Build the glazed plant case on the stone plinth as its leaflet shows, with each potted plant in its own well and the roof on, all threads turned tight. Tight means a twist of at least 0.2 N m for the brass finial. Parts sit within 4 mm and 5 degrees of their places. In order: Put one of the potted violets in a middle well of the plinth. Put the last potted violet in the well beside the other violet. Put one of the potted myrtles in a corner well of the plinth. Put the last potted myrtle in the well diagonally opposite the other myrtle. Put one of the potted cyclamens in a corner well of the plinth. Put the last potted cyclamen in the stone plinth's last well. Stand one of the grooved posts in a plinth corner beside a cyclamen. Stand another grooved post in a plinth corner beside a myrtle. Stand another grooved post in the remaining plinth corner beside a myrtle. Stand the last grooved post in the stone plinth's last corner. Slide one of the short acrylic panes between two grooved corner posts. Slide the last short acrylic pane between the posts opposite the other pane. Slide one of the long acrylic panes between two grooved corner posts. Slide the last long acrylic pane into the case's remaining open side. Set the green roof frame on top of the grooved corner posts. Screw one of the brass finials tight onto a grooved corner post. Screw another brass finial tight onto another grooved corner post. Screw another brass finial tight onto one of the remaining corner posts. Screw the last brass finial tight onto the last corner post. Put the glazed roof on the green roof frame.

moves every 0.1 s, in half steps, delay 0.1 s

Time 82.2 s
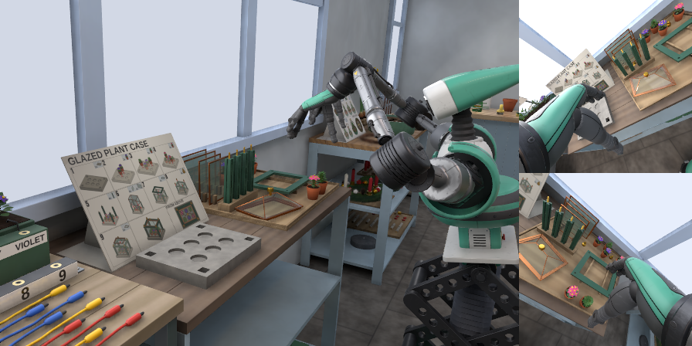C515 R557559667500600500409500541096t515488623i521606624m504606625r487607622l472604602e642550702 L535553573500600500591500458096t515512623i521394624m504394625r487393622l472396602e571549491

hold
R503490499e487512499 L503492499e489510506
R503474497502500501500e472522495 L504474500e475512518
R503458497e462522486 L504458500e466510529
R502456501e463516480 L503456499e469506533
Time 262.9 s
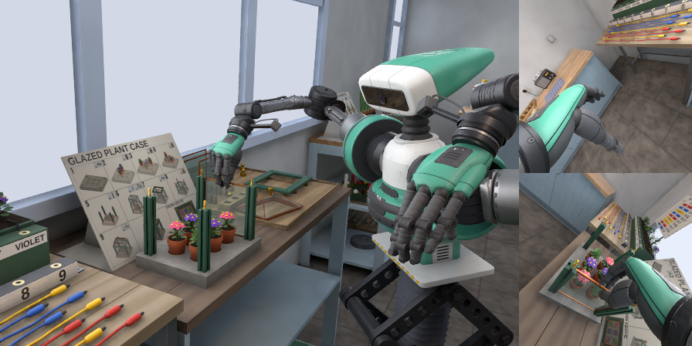C515 R476587562493599493454490412000t513539624i523553625m505553625r490543556l478542551e547539648 L556555402500600500581500559096t515512623i521394624m504394625r487393622l472396602e652543427

Rt500499500i500502500m499502500
R500500500t500498500i500503500m499503500
Rt501496500i500505500m500505500r500499504l500498502
Rm502505500l501498503
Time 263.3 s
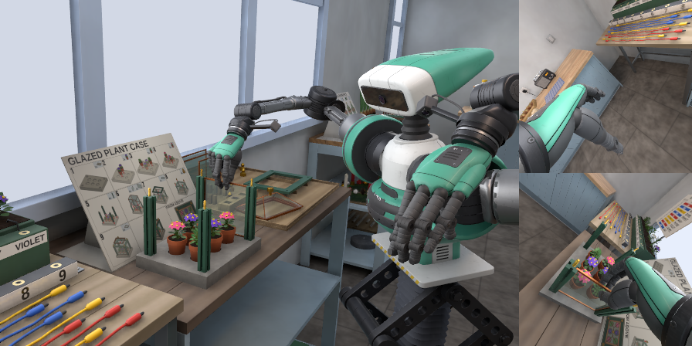C515 R476588562493600493454490412004t513537624i523556625m504556626r490543556l478542551e547539648 L555555402500600500581500559096t515512623i521394624m504394625r487393622l472396602e652543427

Rt501497500i501503501r500498507l501498505
R500494500t501499500 L500496500
R500484500r500500503e503484499 L502486501e503488499
R502470501r500500502l500500502e505466498 L504472502e505472498
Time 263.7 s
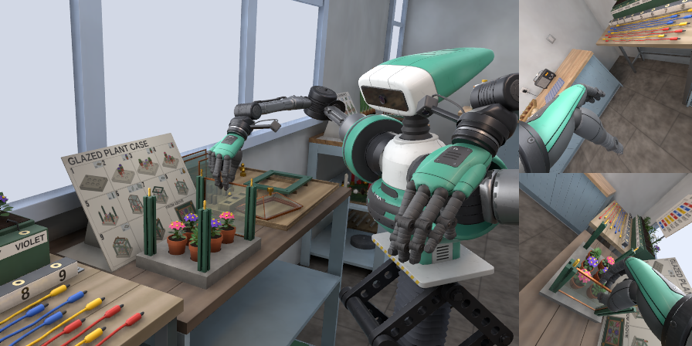C515 R476587562493600493454490412013t514533624i524561625m506561626r490541563l479539556e547539648 L555555402500600500581500559096t515512623i521394624m504394625r487393622l472396602e652543427

R502458501r500500502e508446497 L504458500499500502500e508456497
R504450502l500500502e509438495 L504450500e505450493
R503440499r500500502e509436493 L502442501e501446492
R501446498e507442494 L499448502e499450491
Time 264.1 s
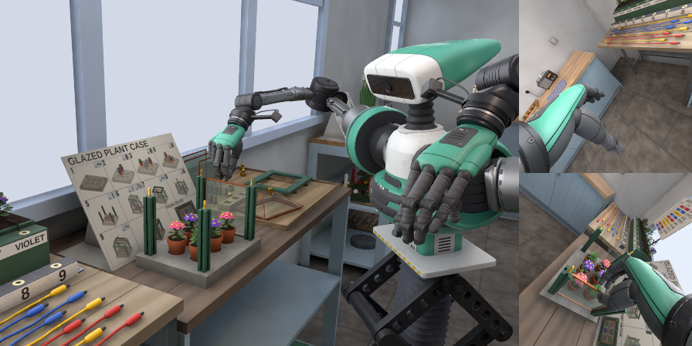C515 R477579562493600493454490412013t515533624i524561626m506561626r490541565l479539558e549530647 L556547402499600500581501559096t515512623i521394624m504394625r487393622l472396602e653536426

R498454499e506446496 L498454499e501452492
R497454501e506446496 L498454499e503452493
R500452500e506446496 L500452500e502450494
R502454501e504448495 L500454500e500452494
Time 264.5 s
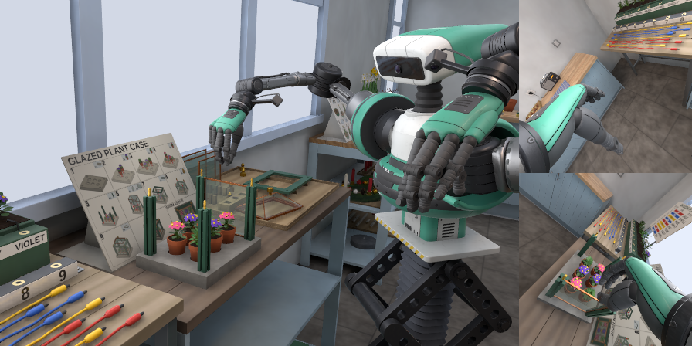C515 R477569562493600493454490412013t515533624i524561626m506561626r490541566l479539559e550518646 L556537402499600500581501559096t515512623i521394624m504394625r487393622l472396602e653526425

R500458500e504450495 L500456500e500454494
R498460499e503452497 L498460499e502454496
R498462499e502454496 L498460499e502456496
R500458500e503454497 L497458501e500456496
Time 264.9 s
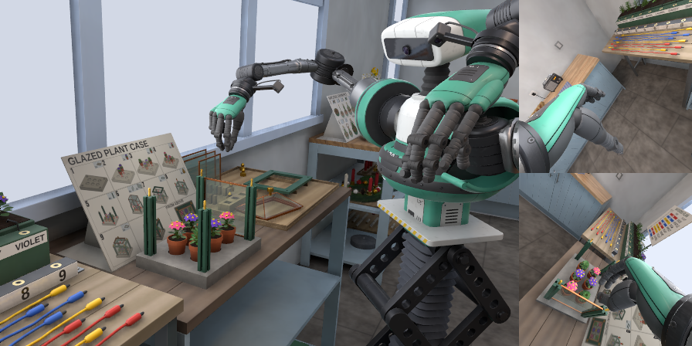C515 R477560562493600493454490412013t515533624i524561626m506561626r490541566l479539559e550508645 L556528402499600500581501559096t515512623i521394624m504394625r487393622l472396602e653516424

R500460500e503456497 L499458502e500456496
R500462500e501458498 L500462500e502458496
R498460499e501456498 L500460500e502454496
R498462499e501452498 L498462499e503450499
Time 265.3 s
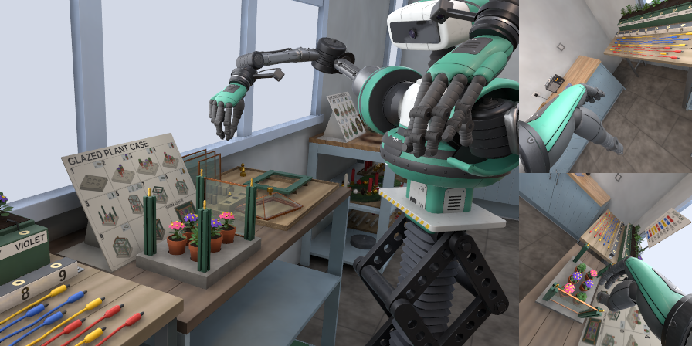C515 R477552562493600493454491412013t515533624i524561626m506561626r490541566l479539559e550499644 L556520402499600500581501559096t515512623i521394624m504394625r487393622l472396602e653508423

R500472500e499458497 L498470499e504454500
R500486500e498476499 L498484499501500498500e504470502
hold
hold
